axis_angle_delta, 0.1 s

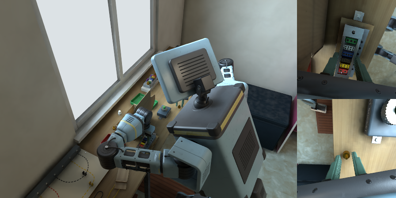R 387 -332 811, 1 0 -100, 93 37 1, 28. L 401 77 839, -1 1 -100, -99 -11 1, 40. Base. Camera -113 770 1941, 43 -61 -67, -82 -57 -1

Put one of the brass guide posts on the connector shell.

right position: 0.0 0.0 -0.8
left position: 0.0 -0.1 -0.6; gripper: 3.0
base: 0.0 0.0 0.0
